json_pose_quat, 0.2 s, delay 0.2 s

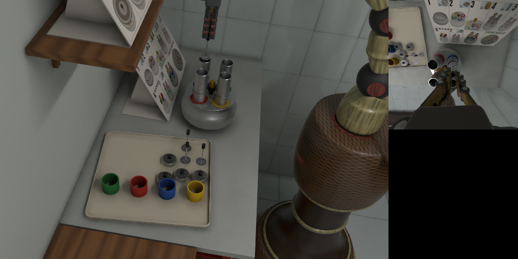R 558 -290 364, -1 0 -100, -20 -98 1, 10. Camera 883 1023 1168, -17 -70 -69, -98 15 9
{"arm": {"position": [0.558, -0.290, 0.364], "rotation": [0.002, 0.995, -0.101, -0.002], "gripper": 0.010}}

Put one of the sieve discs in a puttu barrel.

{"arm": {"position": [0.559, -0.288, 0.349], "gripper": 0.000}}
